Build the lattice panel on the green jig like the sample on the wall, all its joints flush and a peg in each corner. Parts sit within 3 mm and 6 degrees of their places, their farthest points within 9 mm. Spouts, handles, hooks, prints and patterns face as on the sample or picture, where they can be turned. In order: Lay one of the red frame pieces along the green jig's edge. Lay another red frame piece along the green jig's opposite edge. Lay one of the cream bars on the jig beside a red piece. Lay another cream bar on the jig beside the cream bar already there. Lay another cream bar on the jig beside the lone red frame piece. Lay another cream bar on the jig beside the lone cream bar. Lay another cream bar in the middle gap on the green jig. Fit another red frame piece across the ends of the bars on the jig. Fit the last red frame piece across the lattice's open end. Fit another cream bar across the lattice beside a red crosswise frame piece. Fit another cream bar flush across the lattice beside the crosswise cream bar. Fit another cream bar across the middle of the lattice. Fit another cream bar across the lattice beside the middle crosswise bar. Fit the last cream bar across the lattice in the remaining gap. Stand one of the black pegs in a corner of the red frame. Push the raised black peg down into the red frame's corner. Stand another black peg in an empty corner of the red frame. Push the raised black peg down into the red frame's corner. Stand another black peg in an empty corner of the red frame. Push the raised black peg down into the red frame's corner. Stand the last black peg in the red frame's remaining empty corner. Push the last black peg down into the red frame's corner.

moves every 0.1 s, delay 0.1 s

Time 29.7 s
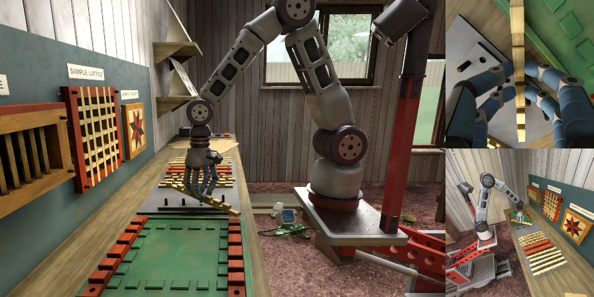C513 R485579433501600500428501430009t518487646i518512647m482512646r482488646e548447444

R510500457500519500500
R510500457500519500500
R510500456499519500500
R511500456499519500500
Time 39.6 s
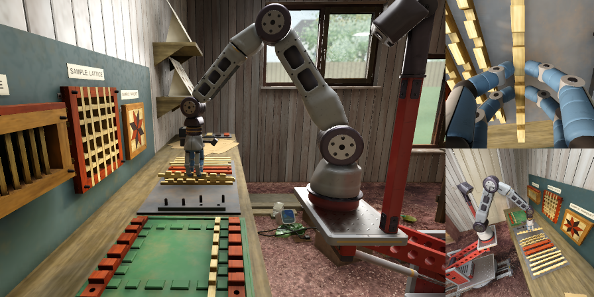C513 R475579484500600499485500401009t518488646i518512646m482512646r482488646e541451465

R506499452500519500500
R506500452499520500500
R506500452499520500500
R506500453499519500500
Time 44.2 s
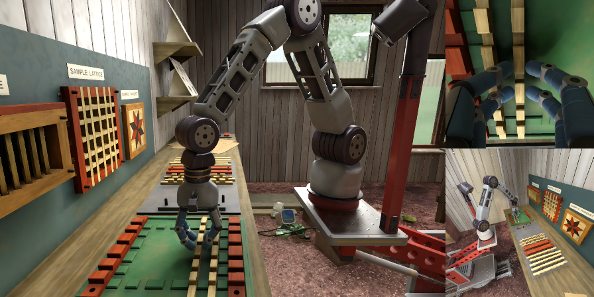C513 R486586385501600499400501502015t518484647i518516647m482516646r482484646e543455419

R497488525500488500500
R496495536500483500500t500499500m500501500r500499500
R494500547500480500500
R493500554501479500500
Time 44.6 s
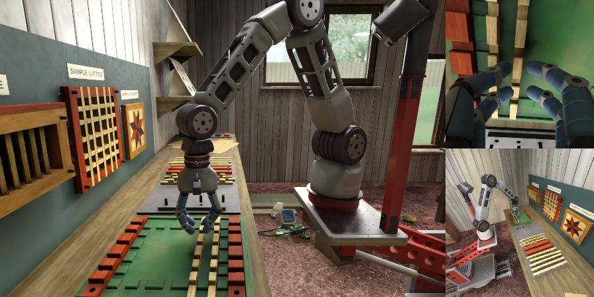C513 R485581394501600499401501487017t518483647i518517647m482516646r482484646e546451425

R492500557501479500500
R493500556501479500500
R493501556500479500500
R493500557500479500500
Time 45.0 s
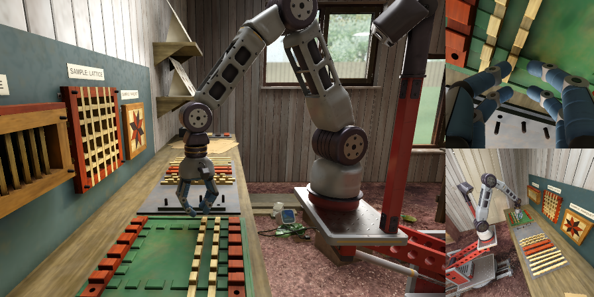C513 R483581416501600499409501458018t518483647i518517647m482517646r482483646e545449436

R493500557501479500500
R493500556501478500500
R493500556501478500500
R493500557501479500500
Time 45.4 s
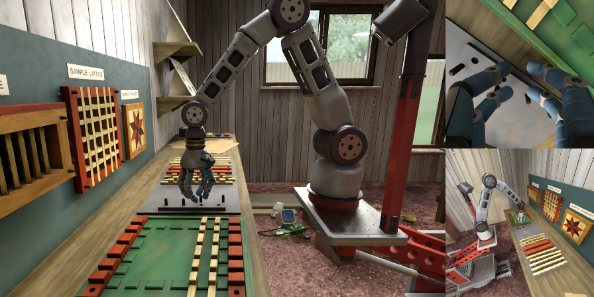C513 R480581439501600499425500433018t518483647i518517647m482517646r482483646e544449446

R493500557501479501500
R492500556501479501500
R492500556501479500500
R493500556501479500500
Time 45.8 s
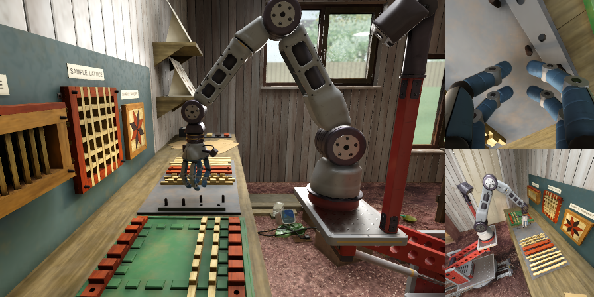C513 R478581462501600499448500415018t518483647i518517647m482517646r482483646e543449456

R494500557501479500500
R493499555501479500500
R493500551501479500500
R495500544500480500500
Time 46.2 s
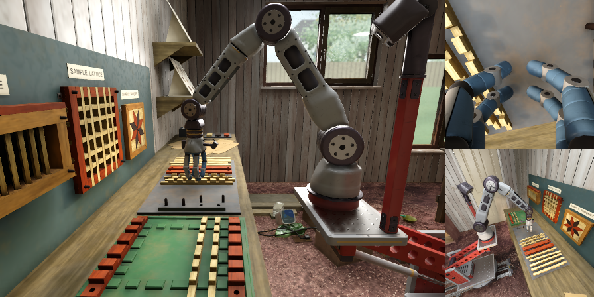C513 R475581485501600500475500403018t518483647i518517647m482517646r482483646e540452466

R497500531500484500500
R497502519501490500500
R498508509501495500500
R499514503
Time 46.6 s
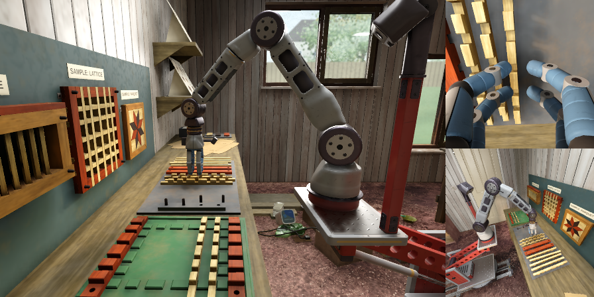C513 R474581499501600499497499400018t518483647i518517647m482517646r482483646e538454473

R500512500
hold
hold
R500500500
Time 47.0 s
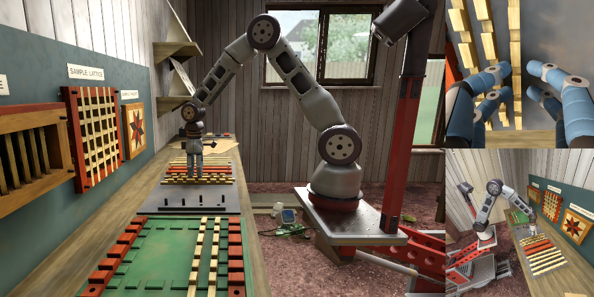C513 R473585499501600500499500400018t518483647i518517647m482517646r482483646e536456474

R500501500
R501505501
R502509502500501501500
R501512502
R500512500
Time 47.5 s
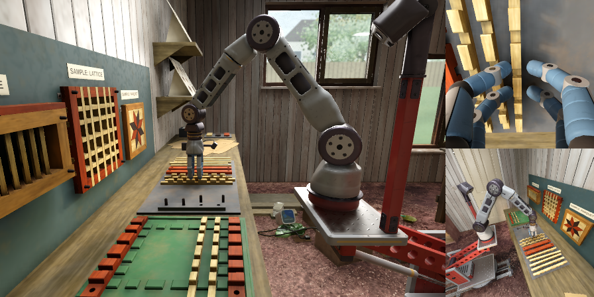C513 R474587500501600500499500400018t518483647i518517647m482517646r482483646e536457474

R500508497
R500503495
R500502497
R500504500
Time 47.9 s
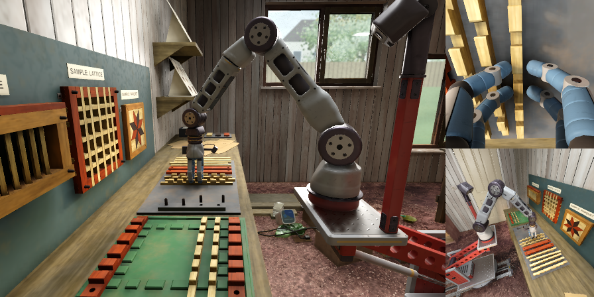C513 R474590499500600500498500400018t518483647i518517647m482517646r482483646e534458475

hold
R500501501
hold
hold
Rt500502500i500498500m500499500r500501500
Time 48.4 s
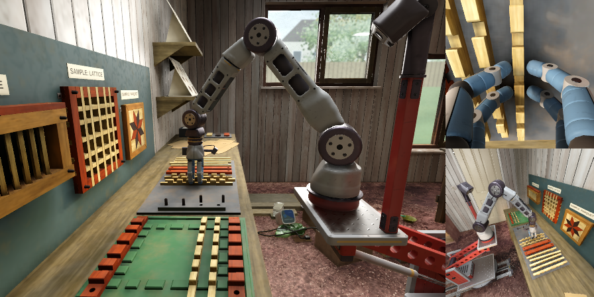C513 R474591499500600500498500400018t518483647i518517647m482517646r482483646e533458475

R500499501t500505500i500494500m500496500r500504500
hold
Rt500505500i500494500m500496500r500505500
R500499501t500500499i500499499m500495500r500505500
R500496501t500502499i500496498m500498499r500502499
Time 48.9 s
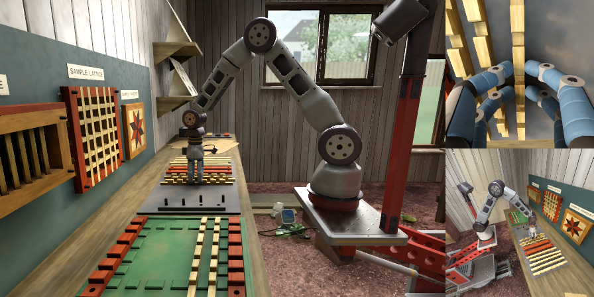C513 R474591499500600500498500400011t518487647i518513648m482514647r482486647e534458475

R500487500t500506498i500490496m500493497r500506497
R500478499t500510497i500486495m500489495r500511495
R499473494500502500500t500510496i500485494m500487495r500513495
R498474487500506500500t500510496m500488495
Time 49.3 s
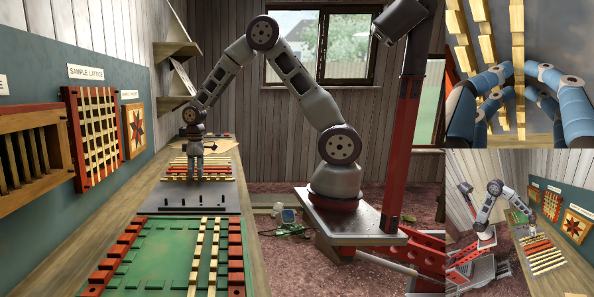C513 R474586500500600500498500400009t518487647i518512647m482513646r482487646e536456474

R495483475500512500500r500512495
R493493464500518500500
R491500453499520500500
R491500447499521500500
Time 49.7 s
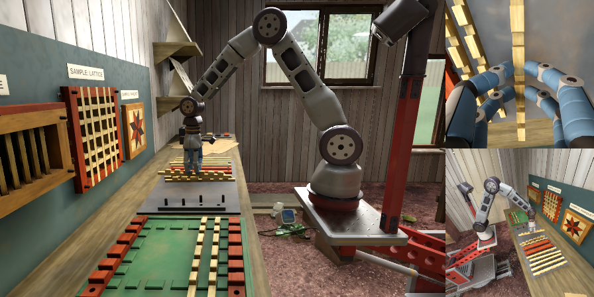C513 R472579490500600500483500402009t518488647i518512647m482512646r482488646e539453468

R490500444499521500500
R489500443500521500500
R489500443500521500500
R489500443499521500500
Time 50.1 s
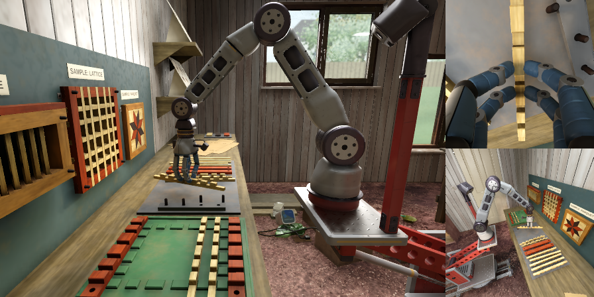C513 R468579469500600500455500411009t518488647i518512647m482512646r482488646e538453458

R490500444499521500500
R490500444499521500500
R490500444499521500500
R489500444499521500500
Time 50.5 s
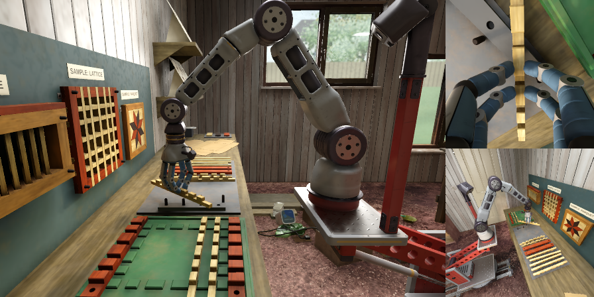C513 R463579446501600500431501428009t518488647i518512647m482512646r482488646e535454448

R489500444499521500500
R490500444499521500500
R490499444500521500500
R490500444500521500500
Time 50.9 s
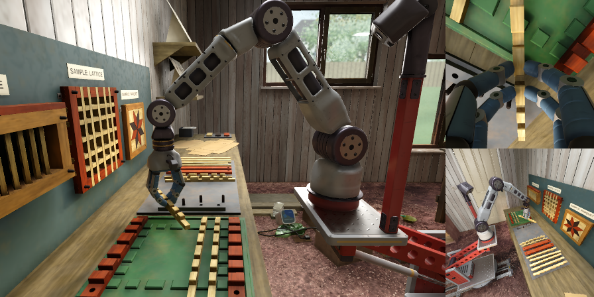C513 R459579423501600500413501451009t518488647i518512647m482512646r482488646e532458438

R489500444499521500500
R489500445499521500500
R490500449500521500500
R492501456500521500500
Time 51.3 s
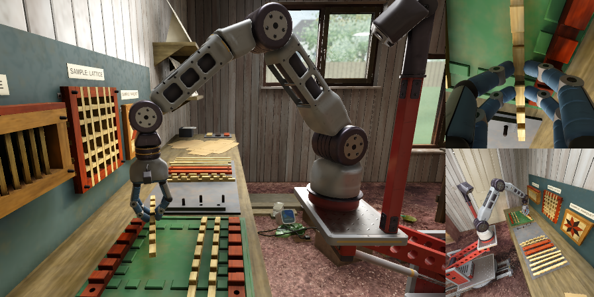C513 R454579400501600500402501479009t518488647i518512647m482512646r482488646e528463426

R495506469499516500500
R496513481499510500500
R498516491
R499516497
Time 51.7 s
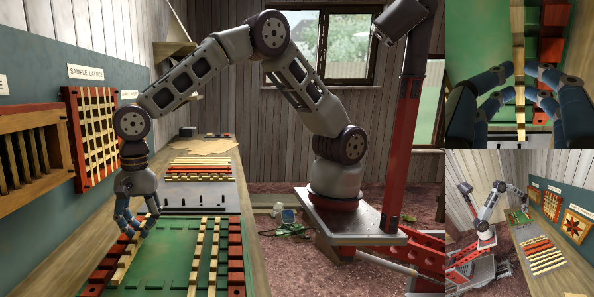C513 R451581387501600500400501501009t518488647i518512647m482512646r482488646e525469419

R500509500500500501500
hold
hold
hold
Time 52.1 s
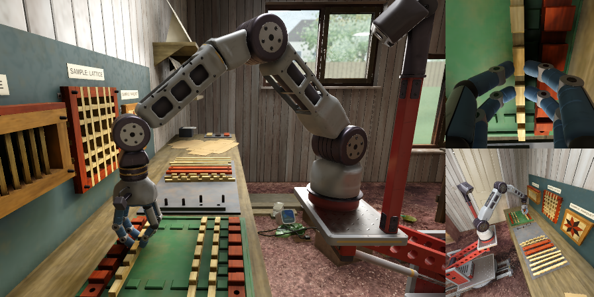C513 R451586386501600500400501502009t518488647i518512647m482512646r482488646e523471418

R501501501499501500500
R502502501
R501503500499501499500
R500504500
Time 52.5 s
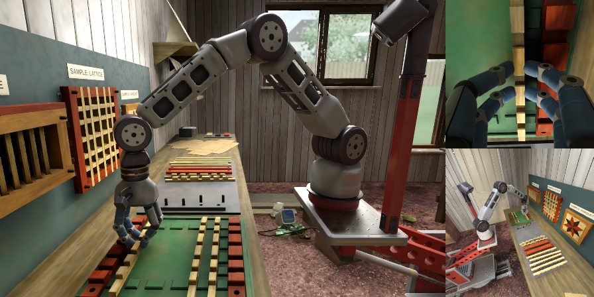C513 R451586386501600499400501503009t518488647i518512647m482512646r482488646e523470418

R500505500
R501505500
R500504500
R500503500
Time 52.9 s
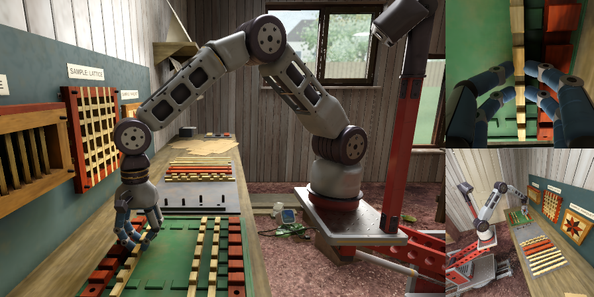C513 R452588386501600499400502504009t518487647i518512647m482512646r482488646e523471418

R500502500
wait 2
R500501500t500505498i500493497m500494498r500506498
R500500500t500501500i500499500m500499500r500501500
Rt500499500i500501500m500501500r500499500
hold
Rt500499500i500501500m500501500r500499500
R500499500t500499500r500499500
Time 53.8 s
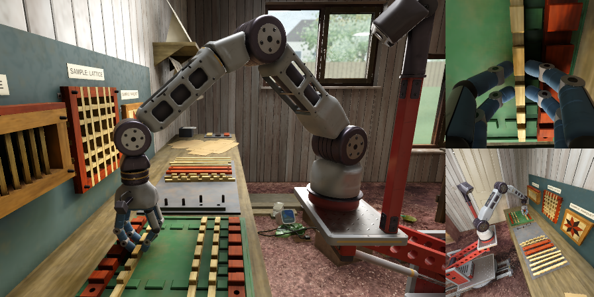C513 R452588386501600499400501504012t518486647i518514647m482514646r482486646e522472418

R500492500t500496500i500503500m500503500r500497500
R500485501
R501481506501497500500t500498500i500503500
R502483512501494500500i500502499
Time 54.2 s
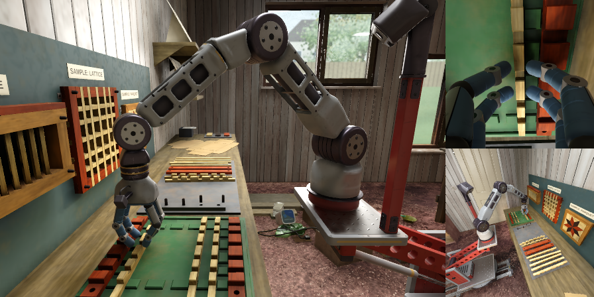C513 R452585386501600499400501503018t518482647i518516647m482516646r482483646e523470418

R505488524500488500500
R507495536500484500500
R508500547500481500500
R509501552500480500500
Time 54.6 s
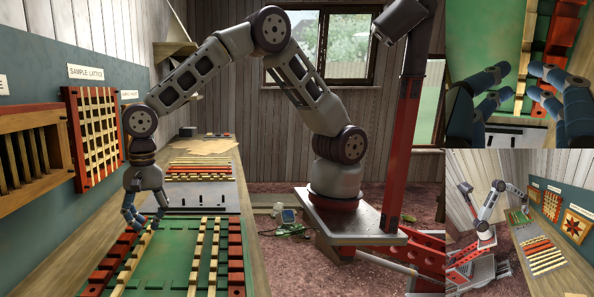C513 R454581397501600500401501485019t518482647i518518646m482517646r482483646e527465424

R510500555500480500500
R511500555500480500500
R511500555501480500500
R511500555501480500500
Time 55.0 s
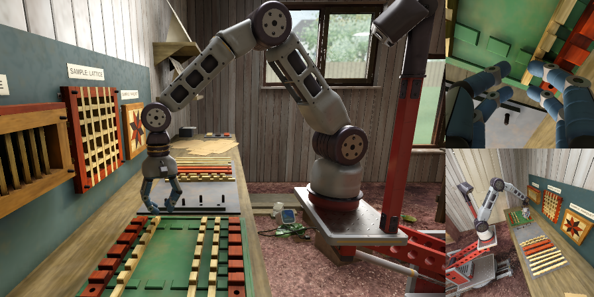C513 R458581419501600499409501458020t518482647i518518646m482517646r482483646e530459435

R510500555501480500500
R510500555500480500500
R510500555500480500500
R511500555501480500500
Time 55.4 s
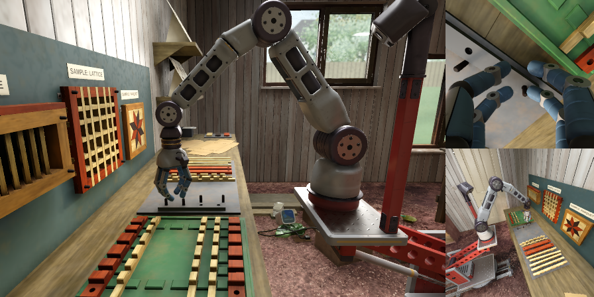C513 R463581441501600499424500435020t518482647i518518646m482517646r482483646e533456445

R511501555501480500500
R511500555501480500500
R510500555500481500500
R510500554501480500500
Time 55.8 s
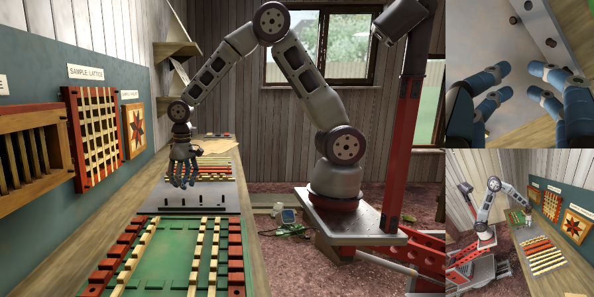C513 R468581464501600499445500416020t518482647i518518646m482517646r482483646e536454455

R510500555501480500500
R510500555501480500500
R510500555500480500500
R510500553500480500500
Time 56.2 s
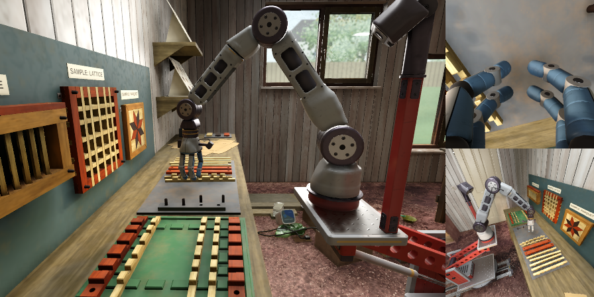C513 R472581486501600499470500404020t518482647i518518646m482517646r482483646e538453465

R510500550501480500500
R509500543501481500500
R506500531501485500500
R503501519500491500500
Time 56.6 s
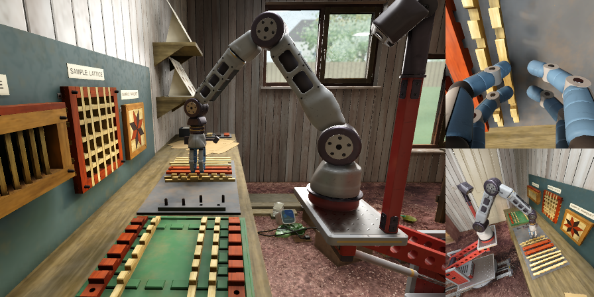C513 R476581505501600499497499400020t518482647i518518646m482517646r482483646e540454475

R501508508500496500500
R501514503
R500513500
R500505500501500500500
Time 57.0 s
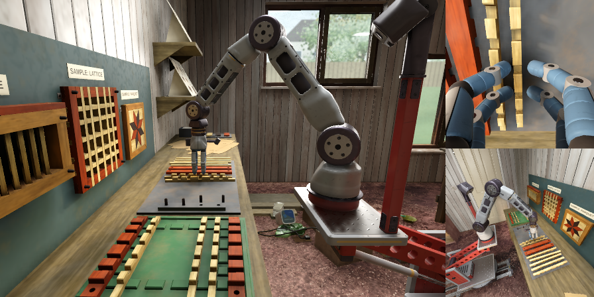C513 R477584508501600499503499400020t518482647i518518646m482517646r482483646e538456478

hold
hold
R501505500
R501510499
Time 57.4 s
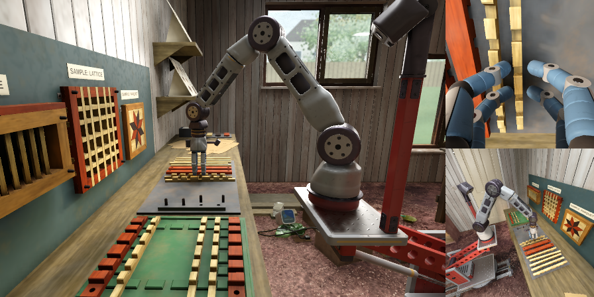C513 R477585508501600500503500400020t518482647i518518646m482517646r482483646e538456478

R501513499
R500511499
R500508498
R500504497
